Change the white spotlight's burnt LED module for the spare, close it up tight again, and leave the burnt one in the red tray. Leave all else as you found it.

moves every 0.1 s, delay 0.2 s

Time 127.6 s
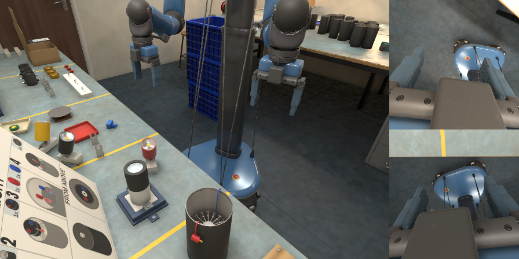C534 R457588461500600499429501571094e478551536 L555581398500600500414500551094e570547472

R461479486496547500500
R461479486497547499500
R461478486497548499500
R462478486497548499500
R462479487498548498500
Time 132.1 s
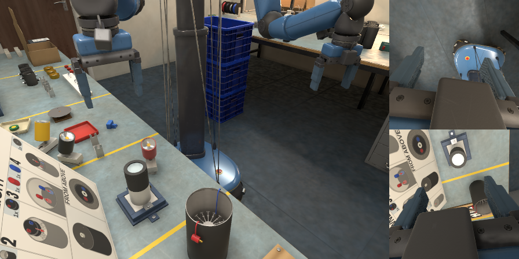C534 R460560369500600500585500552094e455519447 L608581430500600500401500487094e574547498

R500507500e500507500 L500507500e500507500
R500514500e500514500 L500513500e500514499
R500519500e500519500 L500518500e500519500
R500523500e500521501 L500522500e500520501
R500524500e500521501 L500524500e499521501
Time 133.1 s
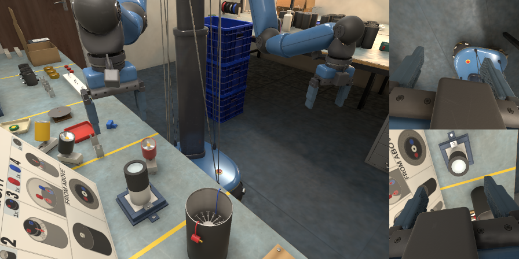C534 R460576369500600500585500552094e455533447 L608598430500600500401500487094e574562499

R500519500e500520500 L500520500e500520500
R500519500e500520500 L500519500e500520500
R500520500e500520500 L499519500e500520500
R499519500e500520500 L499519500e500520500
R499520500e500520500 L500520501e500520500
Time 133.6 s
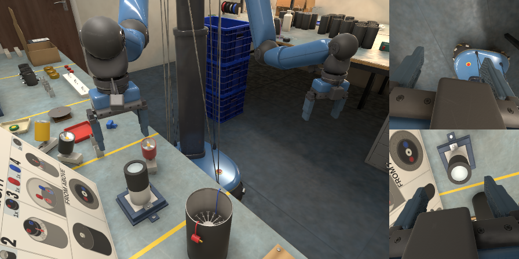C534 R460588369500600500585500552094e455545447 L608609430500600500401500487094e574573499

R500519501e500520500 L500520501e500520500
R500516501e500519500 L500517500e500519499
R500511500e500517499 L500511500e501518498
R500506500 L500505500
hold
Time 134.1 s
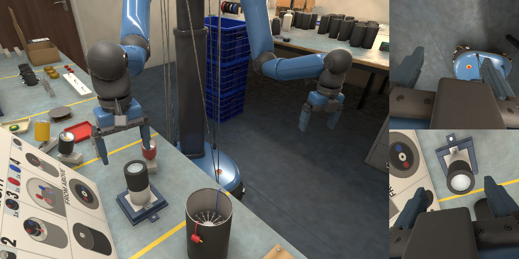C534 R460599369500600500585500552094e455558447 L608620430500600500401500487094e574586499

hold
R500500501
hold
R500500500500500500490
R504503499
R508506498500499500482
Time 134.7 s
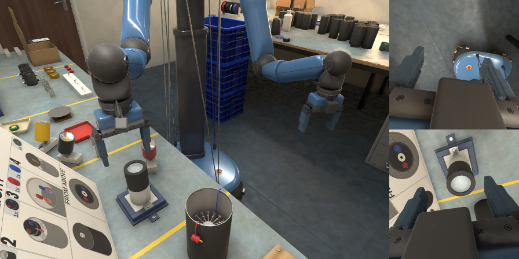C534 R460599369500600500585500552094e455558447 L608620430500600500401500487094e574587498

R510516497500498500500
R508527497
R505533499
R502533500
R500526500
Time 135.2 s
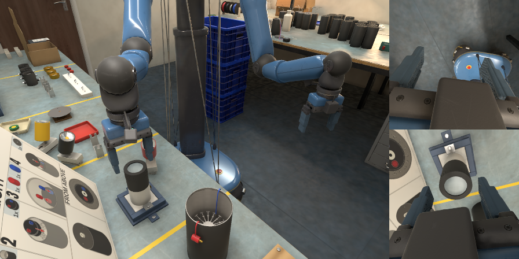C534 R464606368500600500584500554076e456558447 L608620430500600500401500487094e574587498

R500517500
R500509500
hold
hold
hold
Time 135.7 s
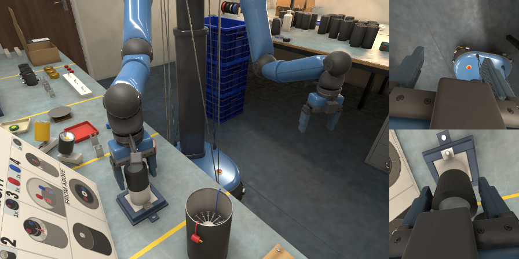C534 R464619368500600500584500554076e457559448 L607620430500600500401500487094e574587498

R500499500500499500472
hold
hold
hold
hold
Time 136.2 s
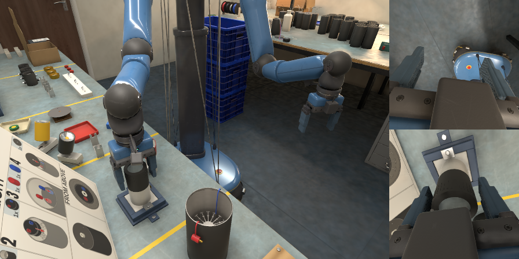C534 R464619368500600500584500554070e457559448 L608620430500600500401500487094e574587498

hold
R500499500500497500500
R500499500500478500500
R500499500500456501500
R500499500500447501500
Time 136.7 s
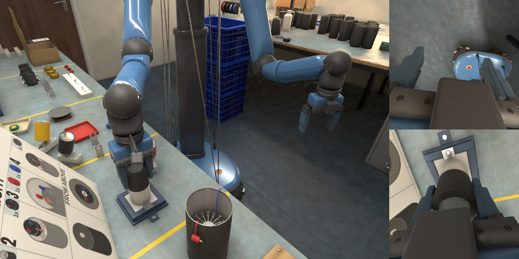C534 R464619368500600500581500559057e456559448 L608620430500600500401500487094e574587498

R500499500500447501500
R500499500500447501500
R500499500500446501500
R500499500500446501500
R500499500499447501500
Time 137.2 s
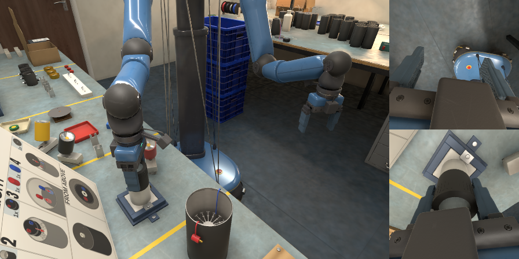C534 R464619368500600500483500599057e456558448 L607620430500600500401500487094e574587498

R500499500499447501500
R500499500499447501500
R500499500499447501500
R500499500499447501500
R500500500499447501500
